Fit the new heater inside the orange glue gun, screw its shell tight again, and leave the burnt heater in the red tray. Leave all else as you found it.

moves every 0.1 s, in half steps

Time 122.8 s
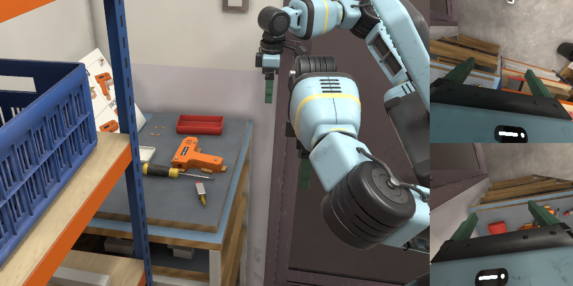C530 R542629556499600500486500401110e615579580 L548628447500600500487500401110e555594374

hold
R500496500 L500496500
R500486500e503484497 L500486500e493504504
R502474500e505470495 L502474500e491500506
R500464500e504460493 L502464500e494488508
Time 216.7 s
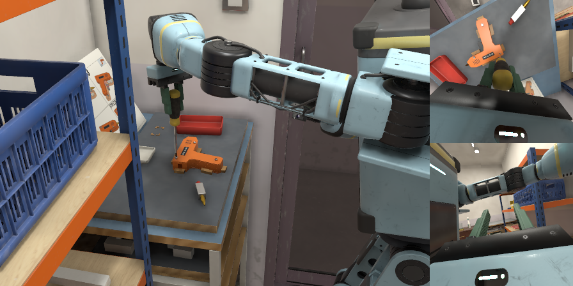C530 R548607496458452423413496549052e642659555 L473627517508599489428498431029e507574457

L502506501500462500500
L502506501500450500500
L502506501500440500500
L502506501500434498500
L502506501501430498500
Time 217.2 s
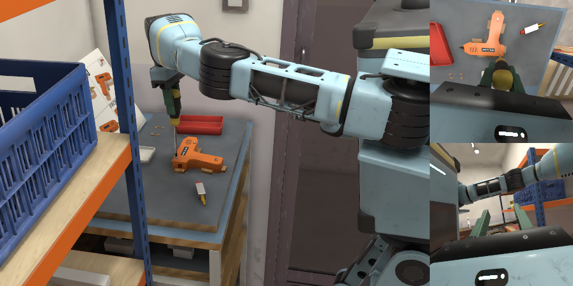C530 R548607496458452423413497549052e642660555 L473627518511599494473497404029e506574455

L502506501501430498500
L505506503501430498500
L505506503501430498500e488496478
L505506505501432498500
L503506505501430498500
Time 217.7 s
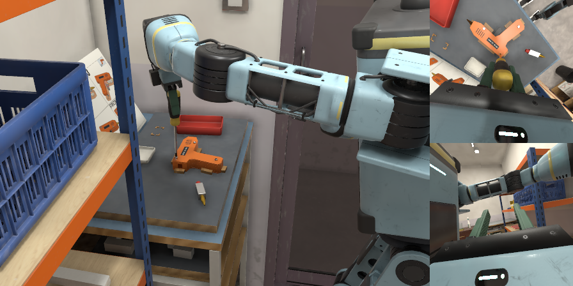C530 R548607496458452423413497549052e642660555 L473626518512599502531498405029e504573450

L503506505501430498500
L503506503503428497500
L501506504503416497500
L501506504503404497500
L501506506502398500500
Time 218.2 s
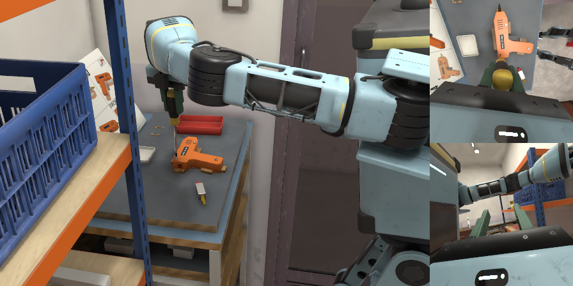C530 R548607496458452423413497549052e642660555 L473626519507599510588499452029e501573443

L501506506502396500500
L499506504504392499500
L499506504504392499500
L499506504504392499500
L499506504504392499500
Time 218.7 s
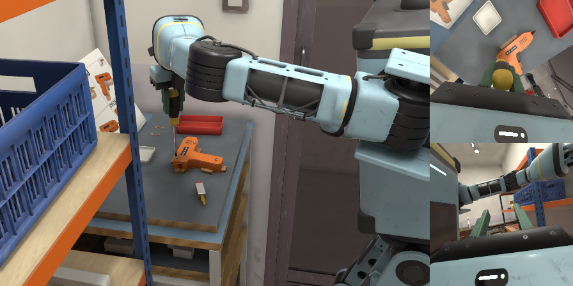C530 R548607496458452423413496549052e642660555 L472626519493599510582500557029e501569441

L500506502506392499500e503486505
L500506502504390499500
L500506502504388499500
L500506502504386501500
L500506502504384501500
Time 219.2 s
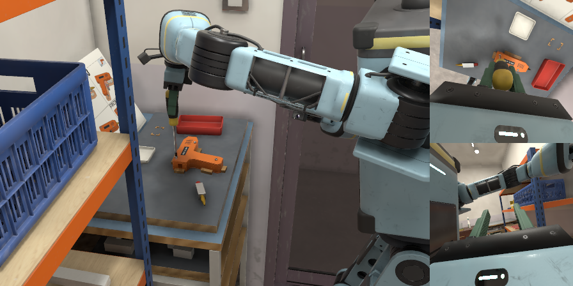C530 R548607496458452423413497549052e642660555 L472626518486599498492501600029e503566445

L500506502504382501500
L500506502505382503500
L502506501505382503500
L500506502505382503500
L501506504505382503500
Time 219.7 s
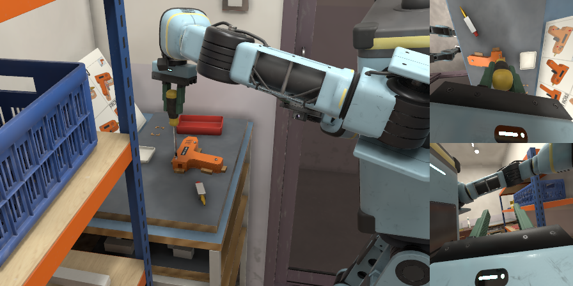C530 R548607496458452423413496549052e642660555 L472626517493599487412500547029e507566454

L501506504505402503500
L500506502503446503500
L499506502
hold
hold
L497506503502498501500
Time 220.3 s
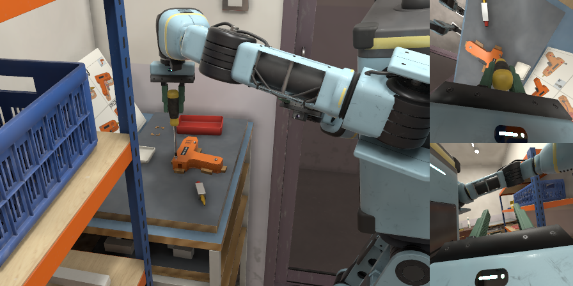C530 R548607496458452423413496549052e642659555 L473626517499599485400499503029e508567456

hold
hold
L499498502500506502500
L497490503499520502500
L497488503500556502500
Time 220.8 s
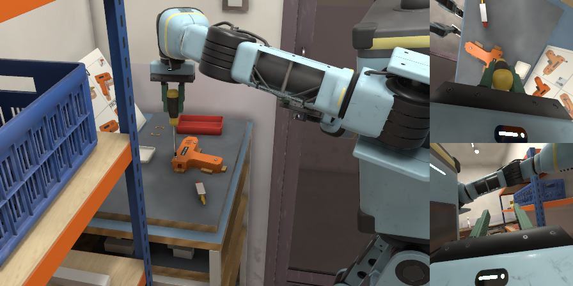C530 R548607496458452423413497549052e642660555 L473626517497599485400499510029e508567457

L496494501500592502500e490480476
L498500500500610500500
L497500503500612498500
L497498505500614498500
L499502504500614498500
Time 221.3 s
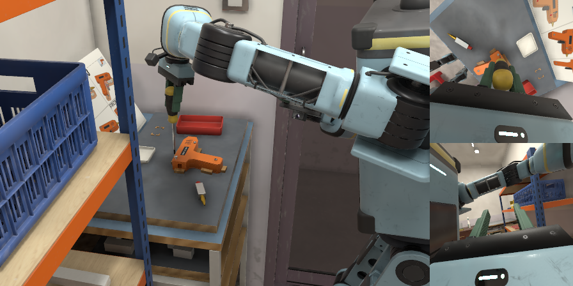C530 R548607496458452423413496549052e642660555 L472625518486599493444498583029e505564449

L501502504500612498500
L503500503500612498500
L503500503500612500500
L503502503500608500500
L502500501500606498500
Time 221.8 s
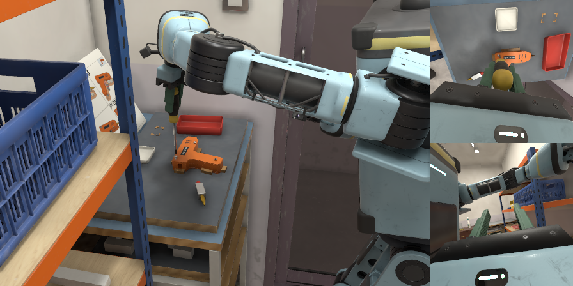C530 R548607496458452423413496549052e642660555 L472625519488599510554498584029e501567440

L502500501500604498500
L502500501500604500500
L504502501500604500500
L504500499500604498500
L504500499500604498500
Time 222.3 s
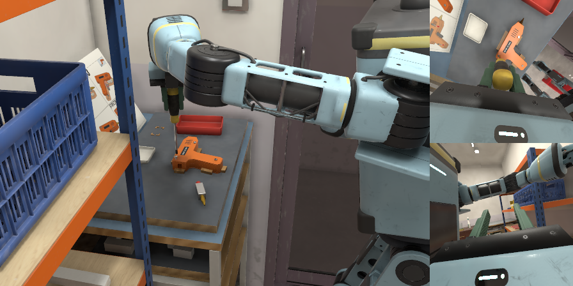C530 R548607496458452423413497549052e642660555 L473625519500599515599498511029e500571440

L504500501500602500500
L504500499500602500500
L503500497500604500500
L501502496500604500500
L501500498500604498500
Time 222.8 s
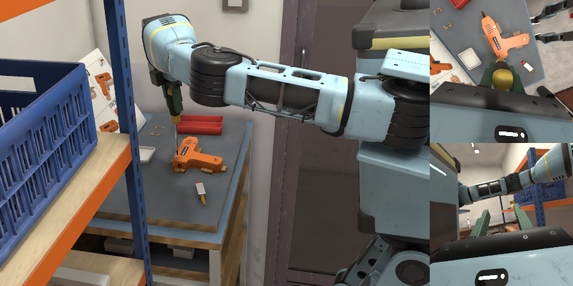C530 R548607496458452423413497549052e642660555 L474625519513599507557498418029e502574447

L500498498500606498500
L499500496500604500500
L499506496500570500500
L500512498
L500512502500470500500
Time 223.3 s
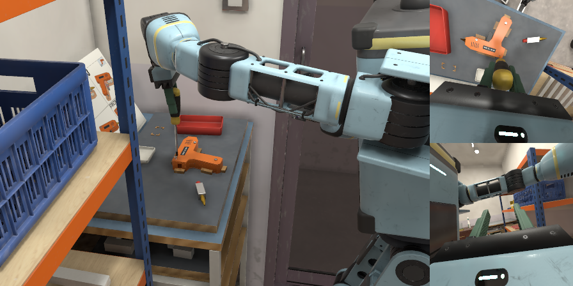C530 R548607496458452423413496549052e642660555 L474626518515599496489498401029e506575454

L501510504500422502500
L501510504500400502500e482498461
L499510504502394500500e483496457
L499510504502394500500
L497510505502394500500
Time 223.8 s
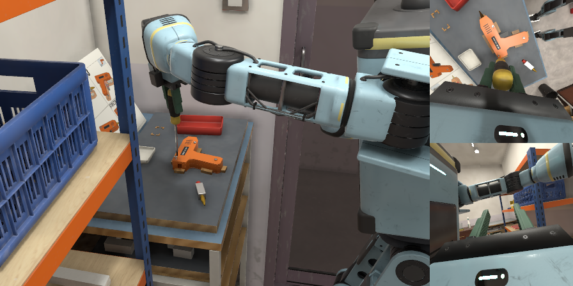C530 R548607496458452423413497549052e642660555 L474626518512599508568498427029e502573446

L497510505502394500500
L497510505502394501500
L497510505502394501500
L497510503502394501500
L495510503502394501500
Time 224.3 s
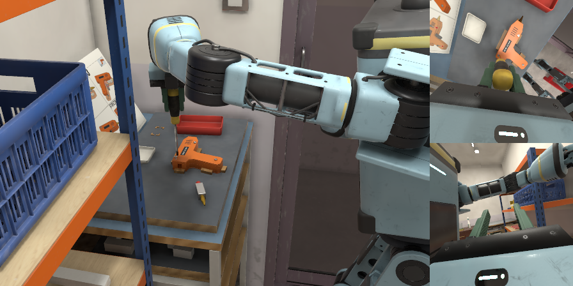C530 R548607496458452423413497549052e642660555 L473626519499599514598498517029e500571440

L494510501502394501500
L496510501502394501500
L496510501502392501500e504482509
L496510501502390501500
L496510499501388504500
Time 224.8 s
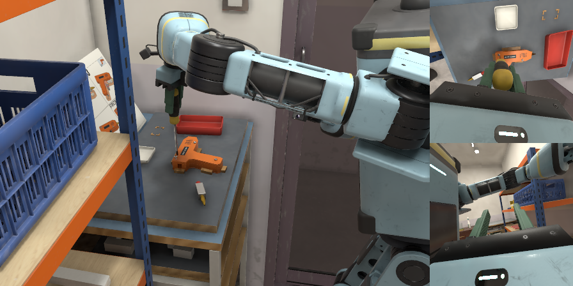C530 R548607496458452423413497549052e642660555 L472626519488599508548499588029e502566442

L496510499501386504500
L495510497503384503500
L497508495500382502500
L501498494499384502500
L503498497499384502500
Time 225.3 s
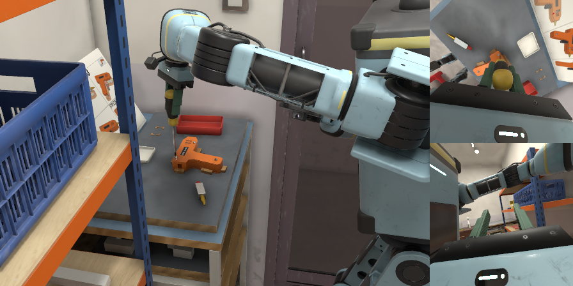C530 R548607496458452423413496549052e642660555 L472627518488599492436498577029e505566451

L503500497500384502500
L503500497500386500500
L503500497500412500500
L503500497500458500500
hold
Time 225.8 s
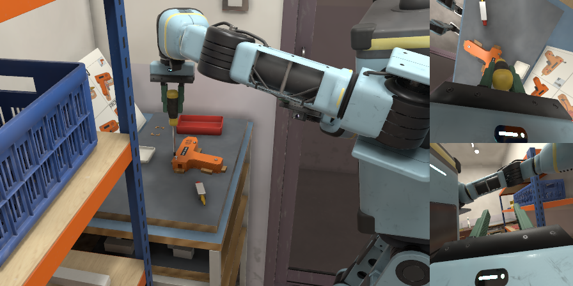C530 R548607496458452423413496549052e642660555 L472627517497599486400498503029e507567456

hold
hold
L502494500496506499500
L500488498495518497500
L498490500496556499500
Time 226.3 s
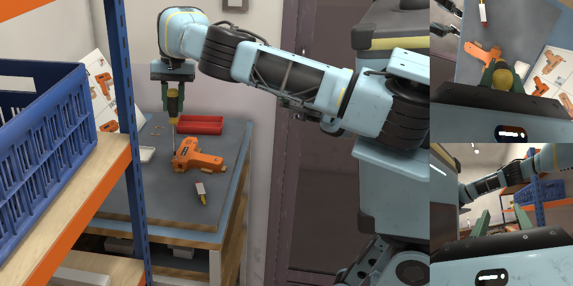C530 R548607496458452423413496549052e642660555 L472625517497599484400498509029e508567457

L496496501498594500500
L497500503500610500500
L497500503500612498500e487488466
L499500504500612498500
L499500504500614498500
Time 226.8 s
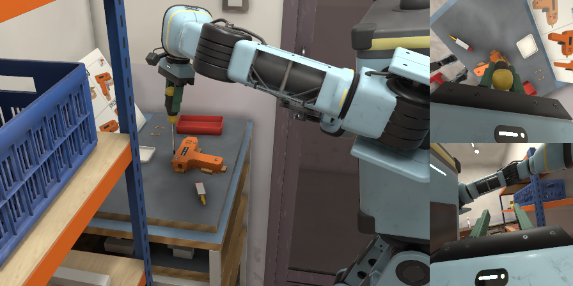C530 R548607496458452423413496549052e642660555 L472625518485599492444499583029e505564449

L499502504500614498500
L501500504500612498500
L503500503500610498500
L503500505502610500500
L503500503502608500500
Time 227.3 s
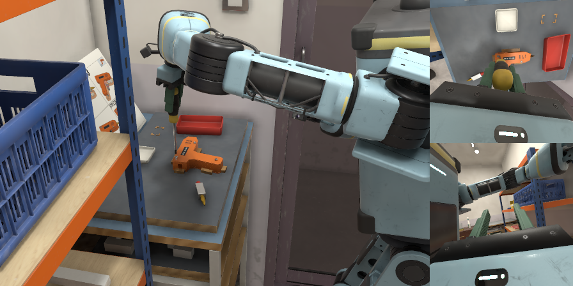C530 R548607496458452423413497549052e642660555 L472625519487599510554498584029e501567440

L504500501500604498500
L505500503500602498500
L504500501500602500500
L504502499500604500500
L504500499500604500500
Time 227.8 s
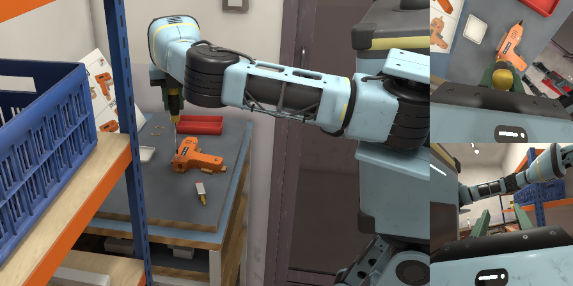C530 R548607496458452423413497549052e642660555 L473625519501599517600498501029e500571439

L504500499500604500500
L503498497500604500500
L503500497500604500500
L503500497500604500500
L501500496500602500500
